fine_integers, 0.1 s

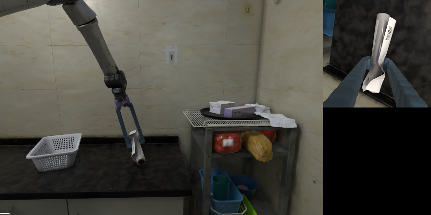R 375 -850 96, 8 -34 -94, 50 83 -25, 47. Camera -461 -223 489, 69 -71 -17, -72 -69 -1
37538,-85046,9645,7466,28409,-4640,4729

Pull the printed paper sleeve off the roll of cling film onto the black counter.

38737,-85853,7937,8328,29205,-4291,4274
